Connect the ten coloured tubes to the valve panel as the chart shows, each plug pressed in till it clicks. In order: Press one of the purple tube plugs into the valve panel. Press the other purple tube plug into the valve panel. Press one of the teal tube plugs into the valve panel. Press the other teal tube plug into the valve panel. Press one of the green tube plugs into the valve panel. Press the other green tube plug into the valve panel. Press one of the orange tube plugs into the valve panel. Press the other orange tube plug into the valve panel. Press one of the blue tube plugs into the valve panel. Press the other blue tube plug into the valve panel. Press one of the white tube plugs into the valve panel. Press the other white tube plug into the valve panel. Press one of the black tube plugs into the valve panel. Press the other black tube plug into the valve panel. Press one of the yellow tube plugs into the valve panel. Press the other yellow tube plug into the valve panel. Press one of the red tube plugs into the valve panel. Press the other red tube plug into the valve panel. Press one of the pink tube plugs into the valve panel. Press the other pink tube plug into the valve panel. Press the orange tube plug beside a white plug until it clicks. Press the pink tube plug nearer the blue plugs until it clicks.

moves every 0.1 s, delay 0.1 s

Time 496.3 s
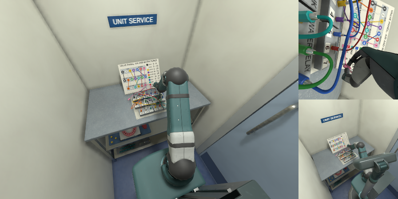C547 R524662442550564558424500566002t518534606i519556608m506545562e525562333 E481547

hold
R501510500504500499500
R502520500508499499500t501504498
R502524500509499499500m500500501
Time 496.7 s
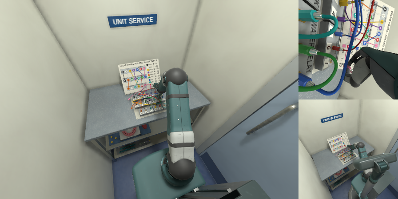C547 R525665442551561561424498565002t518534606i519556608m506545562e525563334 E481547

R502521500507499499500t500503499i501496498
R501515500504500499500t500504498
R501511501t500505498i501495497
R501507501t500506497i501494497
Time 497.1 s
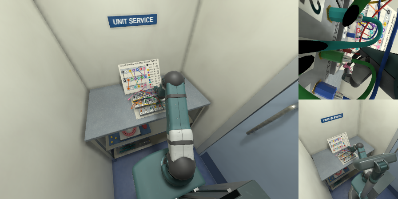C547 R525672442551556566424493565002t518534607i519556608m506545563e525569339 E481547

Rt500507497
R501501499497501503500i501493497
R499500498494503506500
R499500497492504507500t502507497
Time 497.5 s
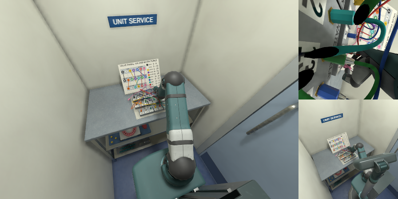C547 R525672442550559564425493566002t517534606i519556608m506545563e525570339 E481547

R499500497492504508500
R498500497492505508500
R498500497492505508500
R498500497492505507500
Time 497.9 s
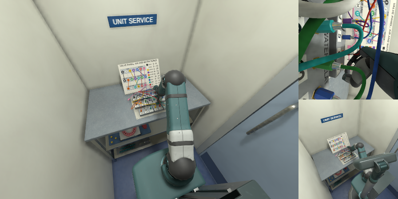C547 R524673440546571553430492571002t517534606i518556608m506545563e525567338 E481547

R498500497492505507500
hold
R499501499498501502500
hold
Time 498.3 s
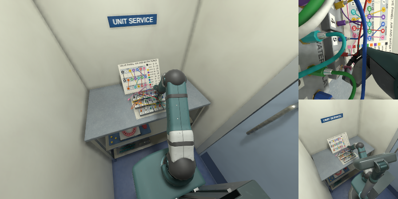C547 R523673439543578545435493575002t517534606i518556609m506545563e525566337 E481547

hold
R499501499502499499500
R499501498504498498500t502513494i503488492m500499501
R499502498503498498500t503520488i504481486
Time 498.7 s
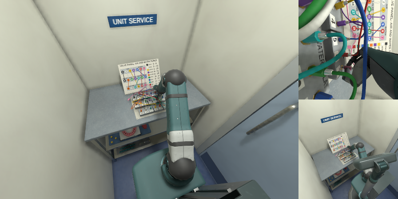C547 R523673439543578546434492575002t517534606i518556609m506545563e525566337 E481547

R500503499t503523486i505479484
R500505499
R500507499m500501499
R500509498500500500500t504523485
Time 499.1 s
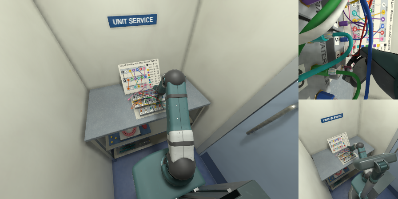C547 R523673439544576548433492574000t517535606i518557609m506544564e525566337 E481547

R500510498i505478483
R500511498
R500512498
hold
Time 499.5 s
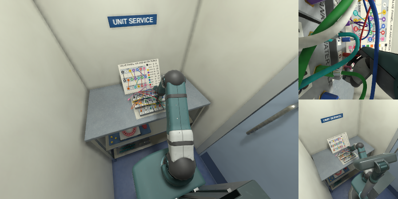C547 R523675439544576548433491574001t516535606i518557609m506545563e525567338 E481547

hold
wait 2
R500505498
R500502498t504522486
R500501499t503516491i504484489m500499502
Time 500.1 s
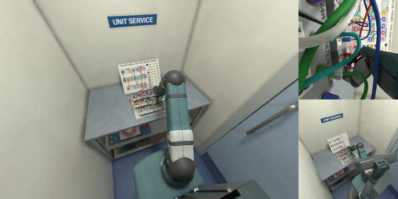C547 R523675439544576548434491574001t516535606i518557609m506545563e524567338 E481547

Rt502504498i501498495m500498507
Rt501494501i499508498m500500508
R500500499t501492501i499509498m500499510
Rt501491502i499509500m500500508
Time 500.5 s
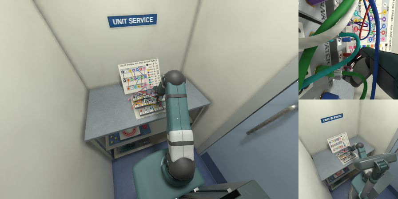C547 R523675439544576548433492574001t517535606i518558608m507543567e525567338 E481547

R501500501t500496500i499504501m499499506
Rm499501505
R501501501t500501499i500499500
hold
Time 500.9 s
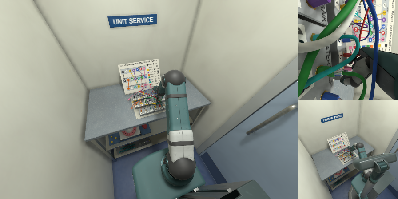C547 R523675438544576548433492574012t518527607i517567608m506543574e525567337 E481547

hold
R495491495500499500500
R489481489500498500500m500501502
R487472486500498500500m500500499
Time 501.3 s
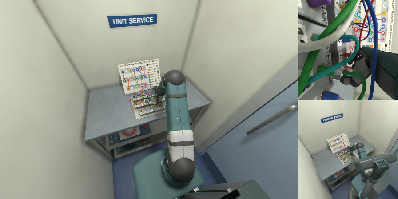C547 R522674437544576548433492574012t518528607i517566608m506543576e524566336 E481547

R489468488500498500500
R493469493m500500498
R497473497
R500484499
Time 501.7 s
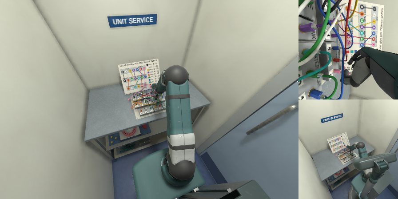C547 R518661433542576550431491572012t518528607i517566608m506543575e523557328 E481547

hold
hold
R500500501
hold
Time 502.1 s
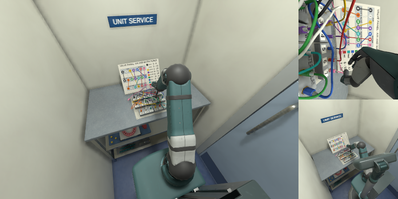C547 R518657432542576549431492572012t518528607i517566608m506544575e523554326 E481547

R498502506
R495505515500499500500
R492507522
R491508523500499500500
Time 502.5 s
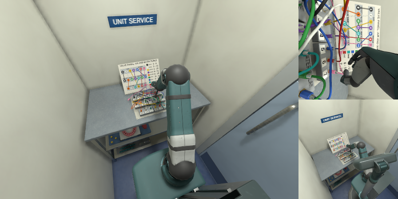C547 R517658436542576550431492572012t518528607i517566608m506544575e523556328 E481547

R492507522
R492506520500499500500
R494504514
R497502506
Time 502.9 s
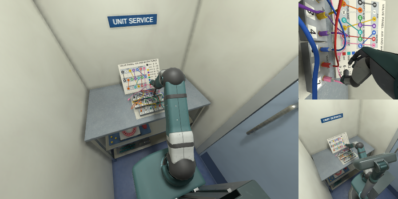C547 R514661445542576550430492571012t518528607i517566608m506544575e522563334 E481547

hold
hold
R498495501505499500500
R497489503510498499500
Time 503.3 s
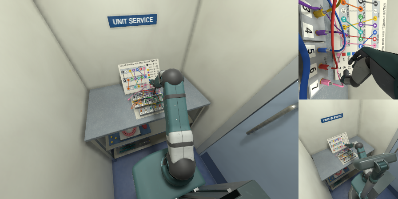C547 R513662446541576550430492571012t518528607i517566608m506544575e521564335 E481547

R497485504513498499500
R498484504513498499500
R498483503514499499500
R498483502514499499500
